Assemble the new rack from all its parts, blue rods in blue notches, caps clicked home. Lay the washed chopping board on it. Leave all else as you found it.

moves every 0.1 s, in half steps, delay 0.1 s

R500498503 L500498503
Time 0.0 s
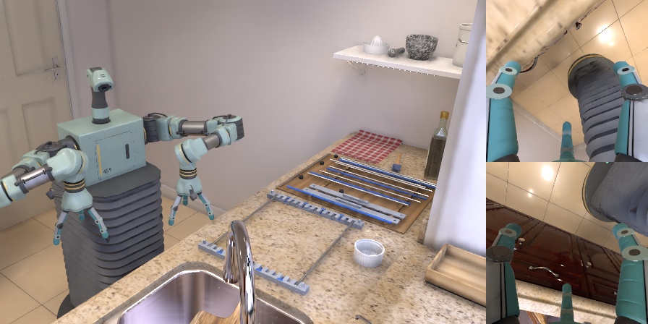C525 R379711561500600500568500573142t500418647i571541647m429541647e316674538 L459722609500600500431500427142t500582647i571459647m429459647e493663670

R500492503 L500494503
R500482503e503486500 L500482503e499486498
R500464503e504470499 L500464503e499470498
R500446503e504452499 L500446503e499452498
R500432503e504440499 L500432503e499440498
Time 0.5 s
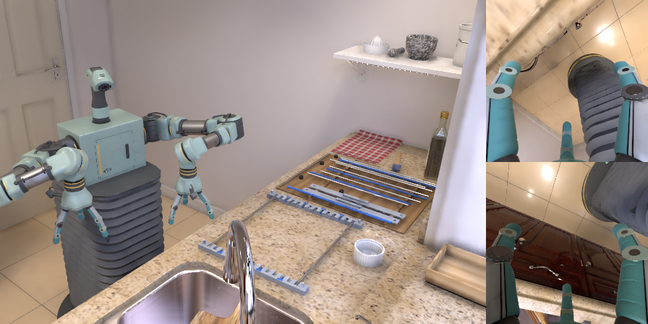C525 R379710561500600500568500573142t500418647i571541647m429541647e316672538 L459720609500600500431500427142t500582647i571459647m429459647e493662670

R500430503e504436499 L500430503e499436498
R501434504e504438499 L500434503e499440498
R501442504e504444499 L500442503e499446498
R500448503e504450499 L500448503e499452498
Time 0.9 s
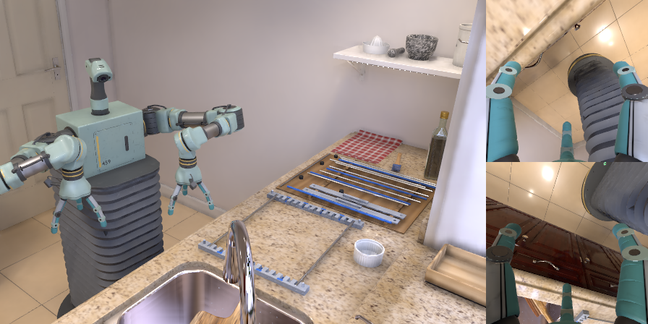C525 R379700561500600500568500573142t500418647i571541647m429541647e317663538 L459711609500600500431500427142t500582647i571459647m429459647e493652670

R500450503e504454499 L500452503e502456499
R500444503e504448499 L500446503e502450499
R500440503e502442499 L500442503e502444499
R500442503e502442499 L501442504e502444499
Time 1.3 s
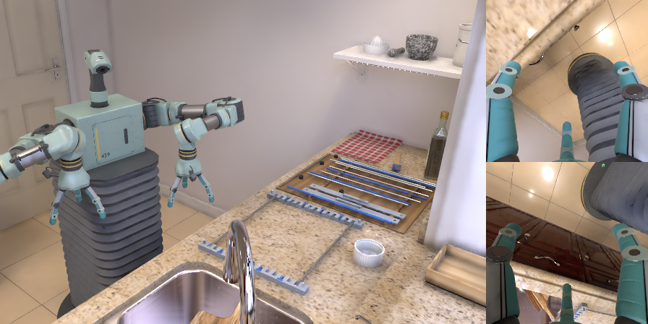C525 R379692561500600500568500573142t500418647i571541647m429541647e317656538 L459703609500600500431500427142t500582647i571459647m429459647e493645670

R500456503e502452499 L501456504e502454499
hold
L500488503
R500494503
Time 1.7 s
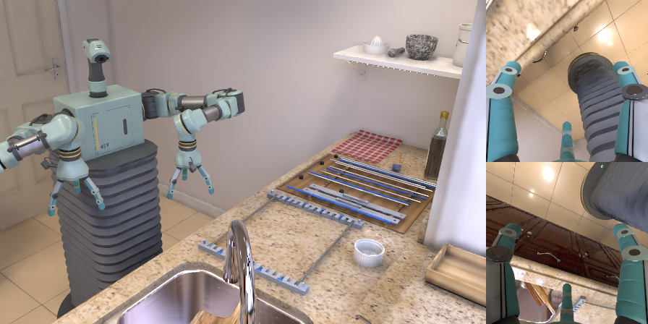C525 R379685561500600500568500573142t500418647i571541647m429541647e316648538 L459696609500600500431500427142t500582647i571459647m429459647e493637670

hold
hold
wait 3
R501496504
hold
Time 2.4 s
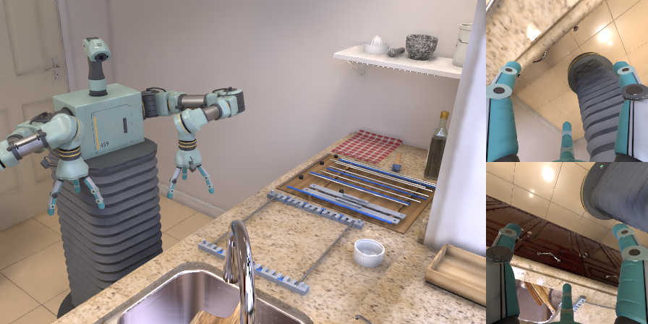C525 R379685561500600500568500573142t500418647i571541647m429541647e316647538 L459696609500600500431500427142t500582647i571459647m429459647e493637670

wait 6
R505496506500498500500 L514490525500490500500t500494500i495503500m505503500
R511494511500496500500 L532480548499476498500t500488500i489506500m511506500
R521490517500494500500 L558468582500458497500t500488500i490506500m510506500
R530488522500490500500 L577458610499444496500t500491500i491505500m509505500
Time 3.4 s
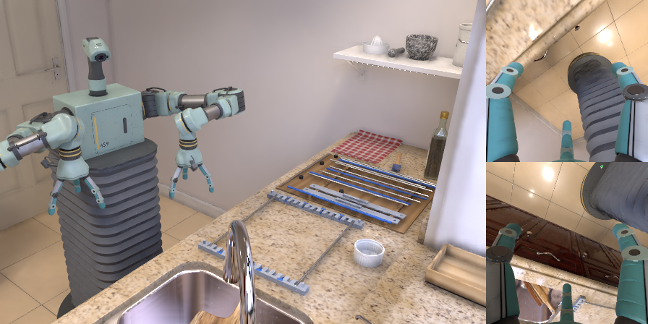C525 R379685561500600500568500573142t500418647i571541647m429541647e317647538 L460695611500600500434500425137t500576647i566462647m434462647e494636672

R539486528500488500500 L589452628501436494500t500494500i497502500m503502500
R547484532500486500500 L596448638501430494500t500495500i496502500m504502500
R554482534500484500500 L596448641502428496500t500496500i496502500m503502500
R558482536500482500500 L597448640502428496500t500501500m504502500
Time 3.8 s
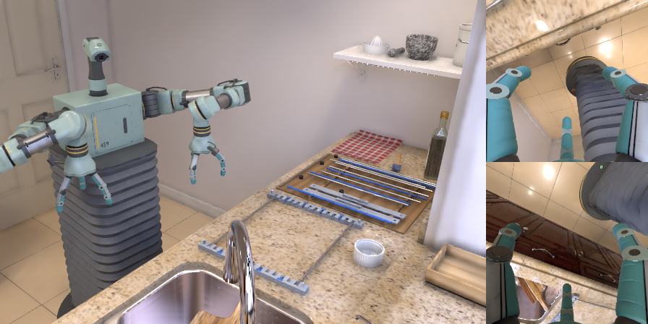C525 R384683564500600500564500577142t500418647i571541647m429541647e324646536 L472689627502600500459501409118t500566647i558466647m442466647e499633692

R559482538500480500500 L597448640504428495500t500499500
R559482538500480500500 L597448640502428493500i496502500m504502500
R559482538500480500500 L597448640502428493500t500485500i480512500m519511500
R559480538500480500500 L596448641502428493500t500497500i496503500m505503500
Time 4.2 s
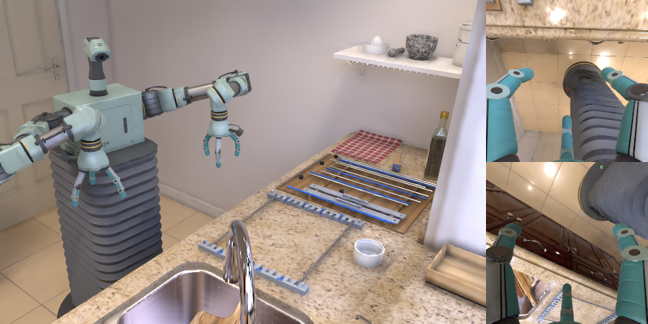C525 R393681570500600500556500583142t500418647i571541647m429541647e336644536 L487681648504600503496503400111t500564647i555468647m446468647e499631715

R558482536499480498500 L596448641502428493500t500502500i504498500m496498500
R554482534499482498500 L597448640502428493500
R548486529499484498500 L597448640501428494500i507496499
R540486525500488500500 L596448638501428494500
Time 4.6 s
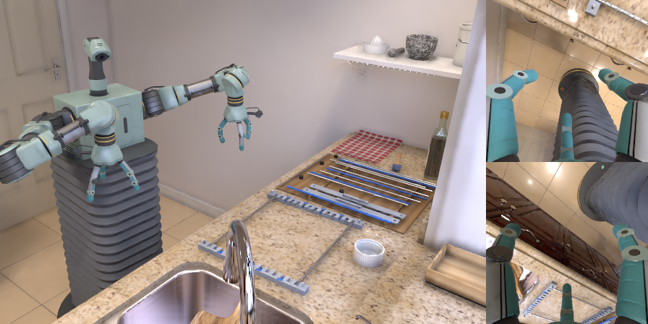C525 R402678575500600500547500588142t500418647i571541647m429541647e348642537 L502674669506600505533503406105t500562647i552470647m448470647e494630735

R530490520500490500500 L596448638502428496500
R522490516500492500500 L596446638504426495500
R513494510 L596446638504426495500
L596446638502428493500
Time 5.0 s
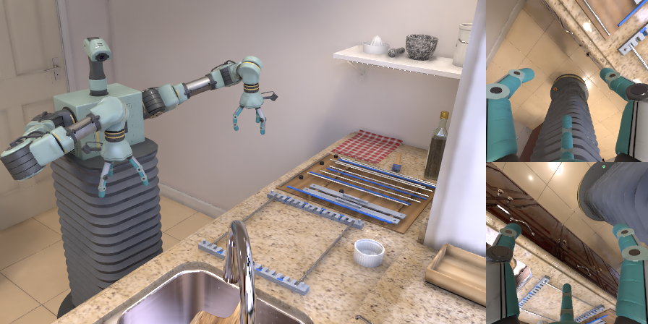C525 R408677579500600500542501591142t500418647i571541647m429541647e355640538 L516666690505600507565502424110t500563647i554469646m446469647e489630748

L596446638504428492500
L596446638504428492500
L596444638504428492500
L594444635505430494500
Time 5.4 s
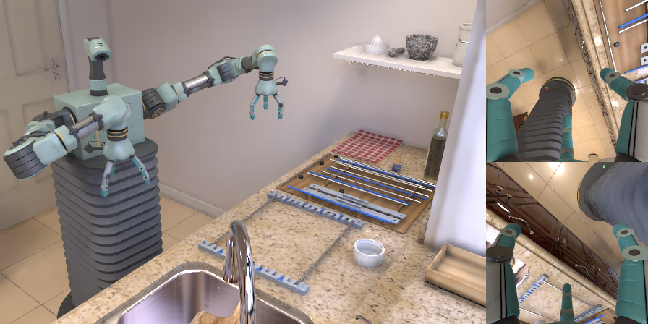C525 R409677579500600499541501591142t500418647i571541647m429541647e356639539 L531659711505599510589501454110t500563647i554469646m446469647e485628754

L582452619504438495500
L564460597504450495500e503456465
L540470562504468495500e502466470
Le501476479
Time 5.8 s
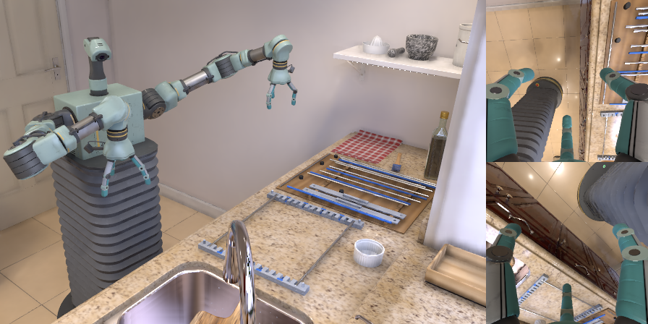C525 R409677579500600499541501591142t500418647i571541647m429541647e356639539 L544653730502599512599499486110t500563647i554469646m446469647e484622751

hold
hold
hold
hold
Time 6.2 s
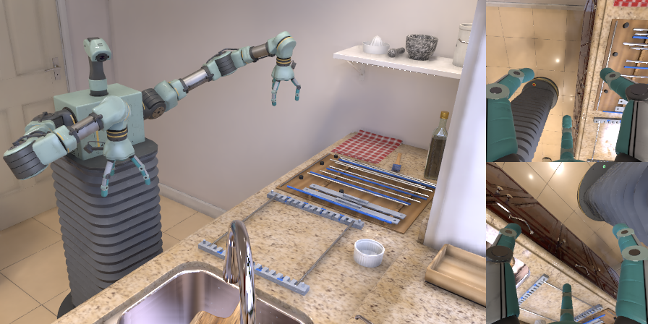C525 R409677579500600500541501591142t500418647i571541647m429541647e356639539 L547651734503599513600498493110t500563647i554469646m446469647e484619749

hold
hold
R496498501
R493496500 L493492500
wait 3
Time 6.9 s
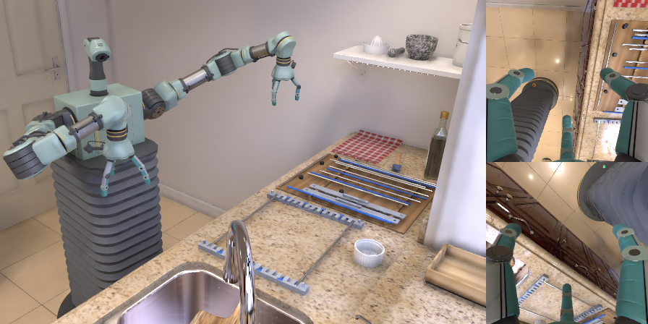C525 R409677579500600500541501591142t500418647i571541647m429541647e356639539 L547650734503599514600498493110t500563647i554469646m446469647e484619749

hold
hold
B503505496
B507514491
B512524483
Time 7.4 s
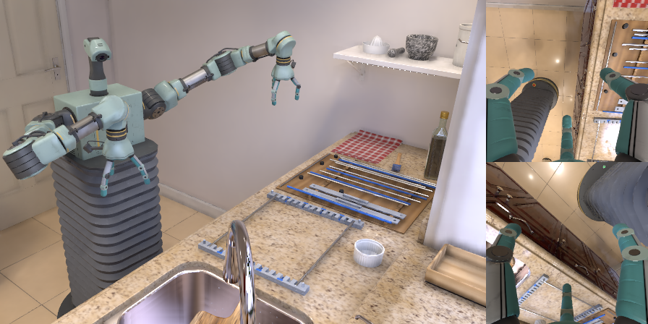C525 R408676579500600500541500591142t500418647i571541647m429541647e356639539 L547650733503599514600498493110t500563647i554469646m446469647e484619749

B517533477
B522542471
B526550467
B529555462
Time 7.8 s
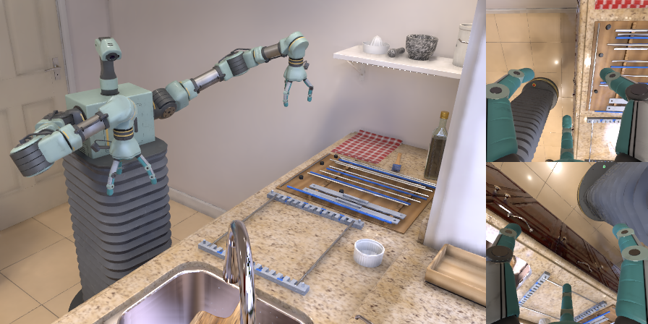C525 R416676581500600500546500589142t500418647i571541647m429541647e361639544 L563650727504599513599497487110t500563647i554469646m446469647e502619746

B532559459
B533562456
B534564455
B535564455
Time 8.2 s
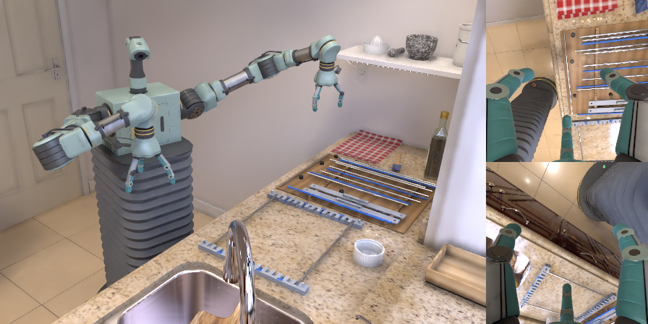C525 R431676584500600500556501583142t500418647i571541647m429541647e372639553 L593650713506599513597498476110t500563647i554469646m446469647e534619739

B535564456
B533561458
B530557460
B527551465
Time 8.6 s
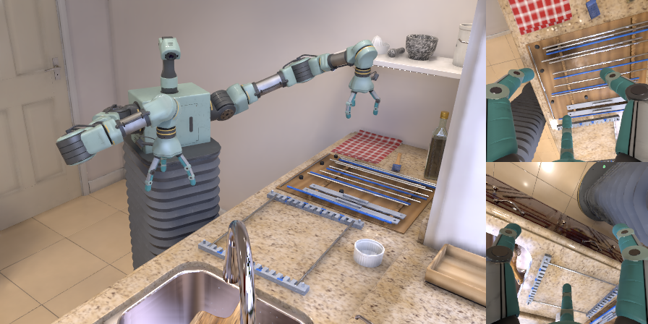C525 R447676585499600500566501575142t500418647i571541647m429541647e385639562 L625651693507599512593498464110t500563647i554469646m446469647e569619726

B523544469
B519536475
B514527481
B509518488
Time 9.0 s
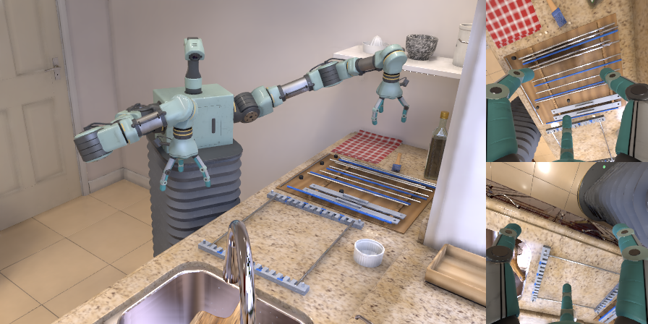C525 R459676585499600500572501569142t500418647i571541647m429541647e394639567 L645651676508599511590498456110t500563647i554469646m446469647e592619714

B504508494
hold
L497498502 B499497502
R506500498 B498492505
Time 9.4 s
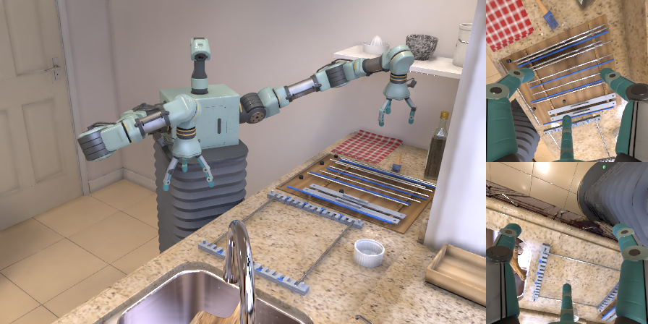C525 R460676585500600499574500568142t500418647i571541647m429541647e396639568 L648650672509599511589498454110t500563647i554469646m446469647e597619712

B498491506
hold
L491492502
hold
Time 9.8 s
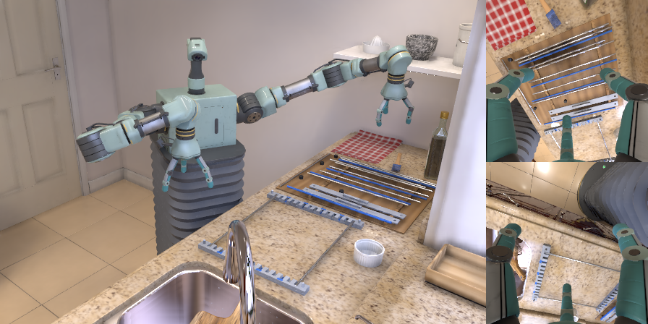C525 R460677584500600500573500569142t500418647i571541647m429541647e396639567 L647650674508599511589498455110t500563647i554469646m446469647e595619713

hold
hold
hold
R493498500
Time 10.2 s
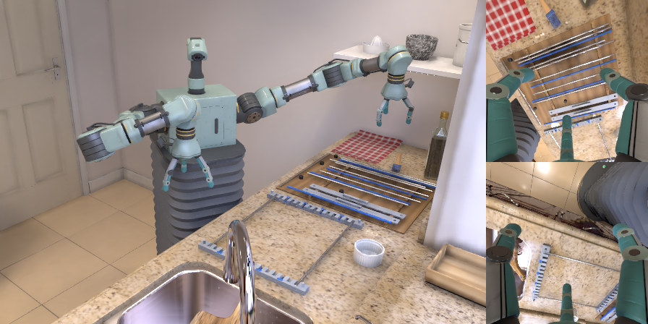C525 R461676585499600500573501568142t500418647i571541647m429541647e396639567 L647651674508599511589498455110t500563647i554469646m446469647e595619712

hold
hold
hold
hold
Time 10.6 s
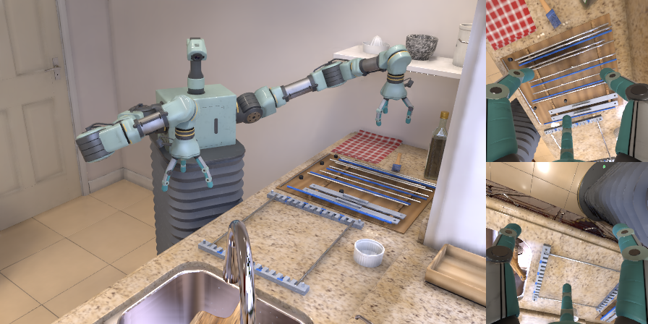C525 R460676584500600500573500568142t500418647i571541647m429541647e396639567 L647650674508599511589498455110t500563647i554469646m446469647e595619712

hold
hold
hold
L496506508498492501500t500494499i496502500m502501499
L495516514496482505500t500486499i489506500m509505499
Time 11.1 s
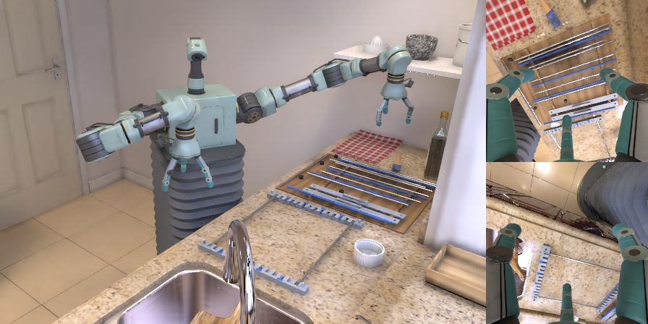C525 R460676584500600500573501568142t500418647i571541647m429541647e396639567 L647650674508599511589498455110t500563647i554469646m446469647e595619712

L497530522495470509500i489506500m510506499
L496538528493462513500t500492500i489506500m511506500
L497544532491456515500t500497500i489506497m511506499
L496546534489454516500t500498501i489506494m511506496
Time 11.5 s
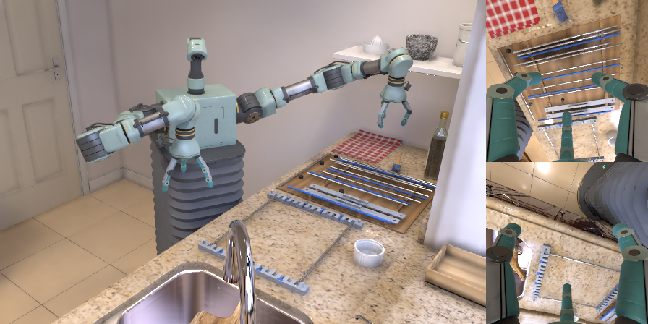C525 R460676584500600500573501568142t500418647i571541647m429541647e396639567 L647655676502600509595501468084t500550646i543475646m456475646e596622714

L495548536489452516500t500496500i490506491m510506492
L495550536489452516500t500490495i489507489m512507488
L495550536491450515500t500488491i490506491m510506490
L495550536492450516500t500488489i491505495m510506494
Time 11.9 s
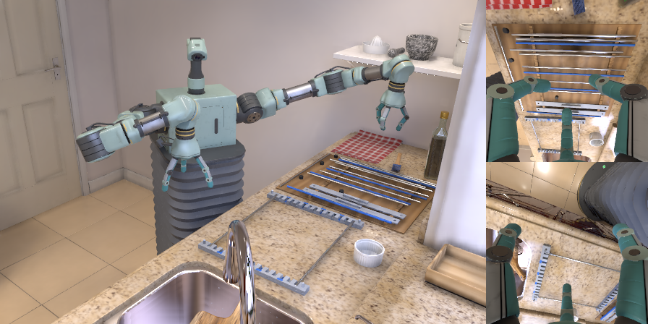C525 R460676584500600500573501568142t500418647i571541647m429541647e396639567 L646663681492600503599508492058t500543644i529484636m471483637e597628718

L495550536492450516500t500487490i492505498m509505497
L495550536491452517500i495503500m505503499
L495550536489452516500t500493497i496503500m505503500
L495550536489452516500t500496499i496502500m504502500
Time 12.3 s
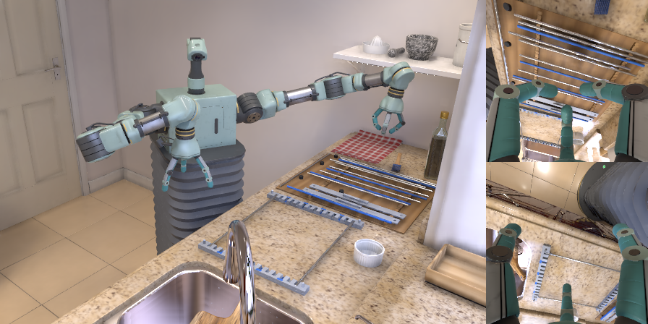C525 R460676584500600500573501568142t500418647i571541647m429541647e396639567 L646671686484599495597516517034t500528633i520488633m479488632e598635722

L495550536491452515500t500495500
L494550538491450515500t500498500i499500500m500500499
L494548538491450515500t500493497i493504495m507504495
L494550538489450516500t500497500i499500500m501501500
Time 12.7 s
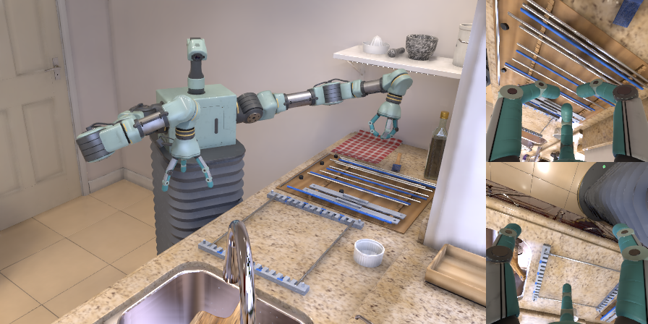C525 R460676584500600500573501568142t500418647i571541647m429541647e396639567 L646679691479597486588525540027t500524633i517490633m482490632e598643727

L494550538491452517500t500495498i493504496m506504497
L492550536491452517500t500490494i487508491m513508491
L492550536491452517500t500499501i503499502m498499502
L492550536491452515500e485548539
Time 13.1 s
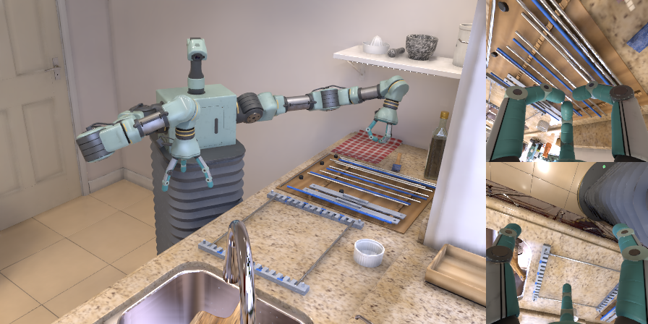C525 R460676584500600500573501568142t500418647i571541647m429541647e396639567 L645687695476594475573535559007t500515628i508496627m491495627e596651732

L492548536491452515500e482542542
L494548538491454515500
L494540532493458513500
L495532526493464510500
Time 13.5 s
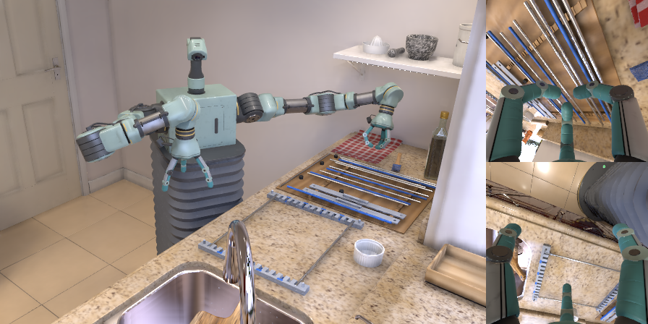C525 R460676584500600500573501568142t500418647i571541647m429541647e396639567 L645695700476590465554543572022t500519633i517491633m484491633e594659739

L496520518495476506500
hold
hold
hold
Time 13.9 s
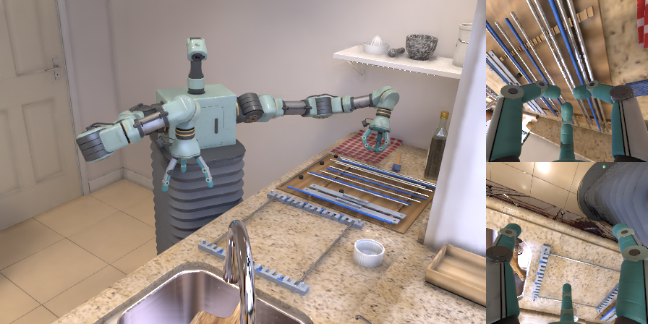C525 R460676584500600500573501568142t500418647i571541647m429541647e396639567 L645698703477588459542547577022t500519633i517491633m484491633e591663742

hold
B499501499
B492506492
B482514481
B473521472
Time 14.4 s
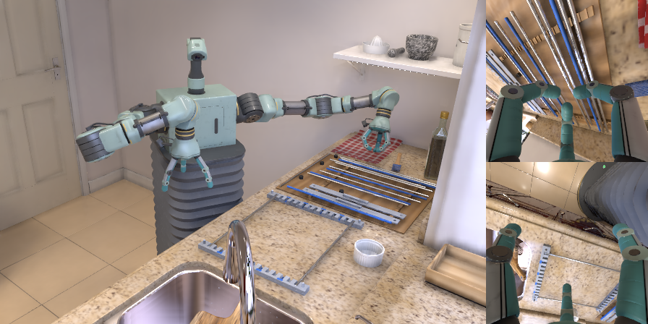C525 R460677585500600500573500568142t500418647i571541647m429541647e395639569 L645698702477588459543547577022t500519633i517491633m484491633e592664743

B474521473
B482514483
B491511489
B493517484
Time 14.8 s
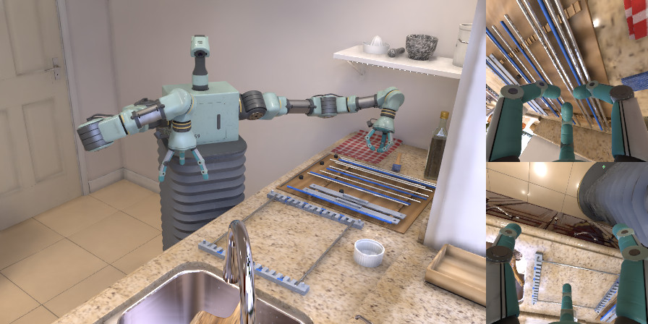C525 R456675600500600499578501563142t500418647i571541647m429541647e391639585 L649699704474588460548548574022t500519633i517491633m483491633e598664745

B490526474
B488529472
B491521480
hold
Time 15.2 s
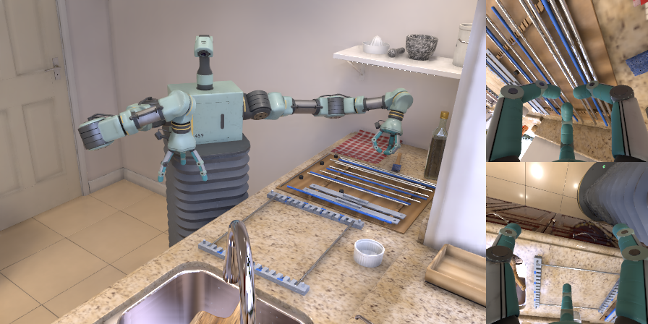C525 R456677602500600501581500558142t500418647i571541647m429541647e391639595 L655698695473589463553546572022t500519633i517491633m483491633e608663742

hold
hold
hold
hold
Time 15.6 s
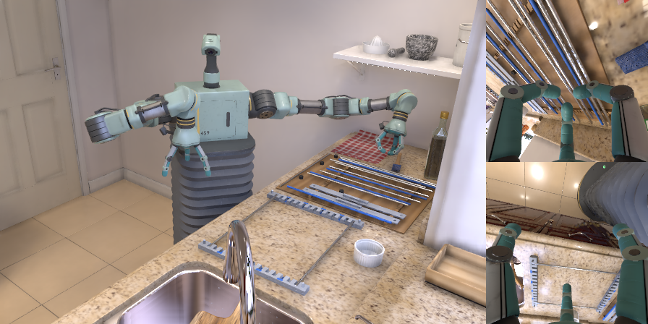C525 R457676606500600500582501557142t500418647i571541647m429541647e390640598 L657698696472588463553547571022t500519633i517491633m483491633e610664743

hold
hold
hold
hold
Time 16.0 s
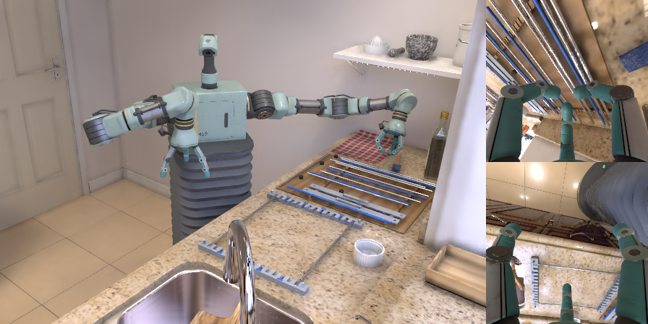C525 R457676606499600500582501557142t500418647i571541647m429541647e391639598 L658699696472588462553547571022t500519633i517491633m483491633e610663742

hold
hold
hold
hold
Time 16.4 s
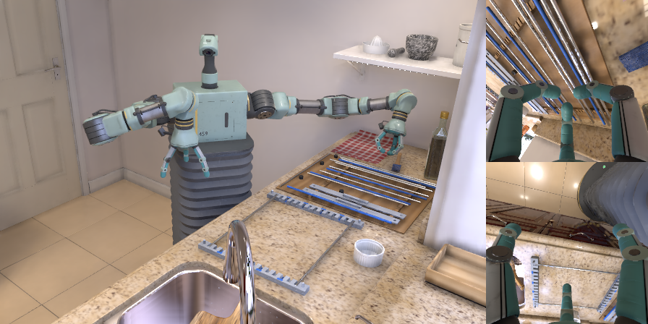C525 R457677605500600500582500557142t500418647i571541647m429541647e391639598 L657698695472588463553547571022t500519633i517491633m483491633e610664743

R503490480500504500500 L498514504
R503484455500510500500 L498530504
R508472418500516500500 L496556505
R511464393499520498500 L498572504
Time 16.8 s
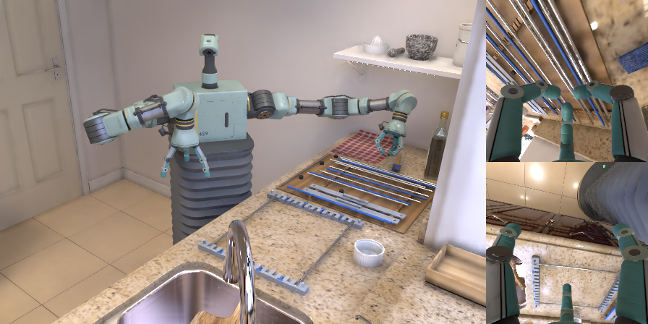C525 R458676604499600500583501556142t500418647i571541647m429541647e391639598 L657700696472588463553547571022t500519633i517491633m483491633e610664743

R514458378499524498500 L498574504
R516456369499526498500 L497566502
R516456367499528498500 L497542502
R516456369499526498500
